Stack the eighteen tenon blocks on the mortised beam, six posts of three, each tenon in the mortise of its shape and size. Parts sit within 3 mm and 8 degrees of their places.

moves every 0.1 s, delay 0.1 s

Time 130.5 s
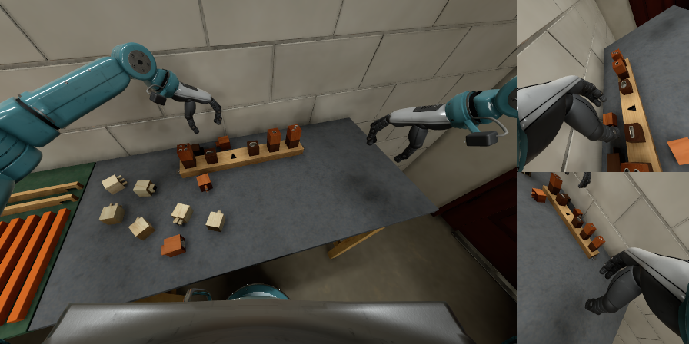C553 R584581328500600500443500582060t515509624i521584625m504584625e631564254 L461587360506600494423500436059t515490624i521416625m504416625e400549290

R500500500e501514509 Le497512505
R500501500e501513509 L500500500e498512505
Re501512509 L500501500e498511505
Re500509507 Le499508504
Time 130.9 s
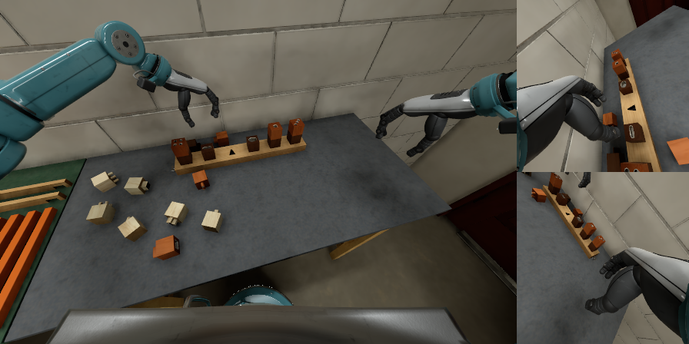C553 R585573325500600500443500582060t515509624i521584625m504584625e631561254 L461579357506600494423500437059t515490624i521416625m504416625e399545289

Re500507506 Le499506503
L500501500
R500502500e500504503 Le500504502
hold
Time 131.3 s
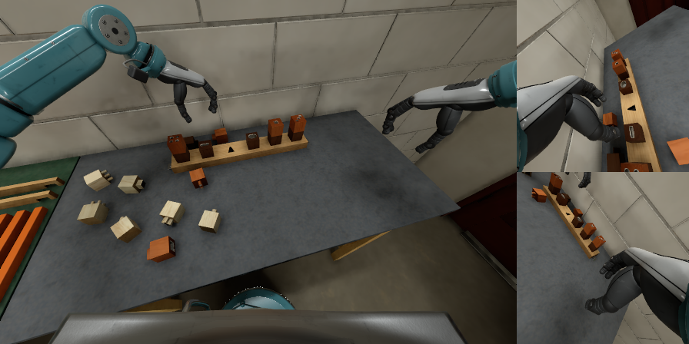C553 R585568323500600500443500582060t515509624i521584625m504584625e631560255 L462574355506600494423500437059t515490624i521416625m504416625e398543288

hold
hold
hold
hold
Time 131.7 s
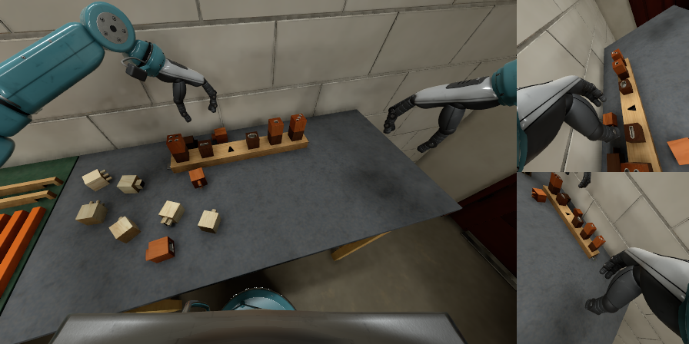C553 R585567323500600500443500582060t515509624i521584625m504584625e631560255 L462573355506600494423500437059t515490624i521416625m504416625e398543288

L493501503502503502500t500501500
L484502506504507503500t500506500i500494500m500494500
R500500500 L475511509507513505500t500508500i500493500m500492500
L470523511510518506500
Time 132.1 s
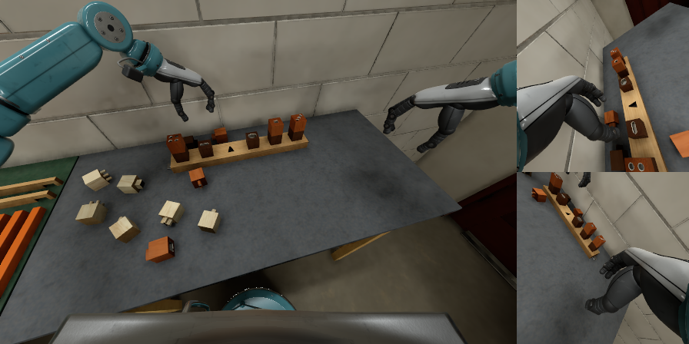C553 R585568323500600500443500582060t515509624i521584625m504584625e631560255 L458574356503600496420500440062t515491624i522415625m504415625e398543288

L468535513511520506500
L470541512511518506500
L477541510508513504500
L484536507505508502500
